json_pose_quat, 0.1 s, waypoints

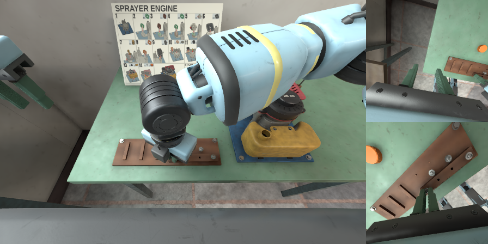R 353 30 35, 0 0 -100, -49 -87 0, 8. L 414 320 187, 0 0 -100, 0 -100 0, 44. Base. Head 0 54. Camera 212 0 397, 58 0 -81, 0 -100 0
{"right": {"position": [0.353, 0.030, 0.035], "rotation": [0.000, 0.968, -0.251, 0.000], "gripper": 0.008}, "left": {"position": [0.414, 0.320, 0.187], "rotation": [0.002, -1.000, 0.001, 0.000], "gripper": 0.044}, "base": [0.000, 0.000, 0.000], "head": [0.000, 0.951]}

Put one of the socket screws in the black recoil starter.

{"right": {"rotation": [0.000, 0.967, -0.254, 0.000], "gripper": 0.005}, "left": {"position": [0.413, 0.319, 0.187], "rotation": [0.002, -1.000, 0.003, 0.000]}, "head": [0.006, 0.943]}
